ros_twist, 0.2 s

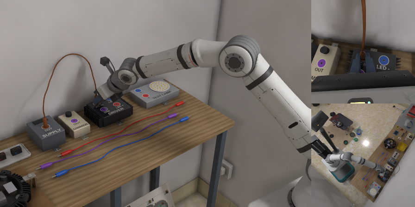R 751 392 61, 61 25 -75, 37 -93 0, 11. Camera -402 916 850, 70 -47 -54, -54 -84 4

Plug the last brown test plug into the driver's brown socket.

twist: {linear: {x: 0.001, y: 0.001, z: -0.009}, angular: {x: 0.00, y: 0.00, z: 0.00}}
gripper: {position: 0.030}
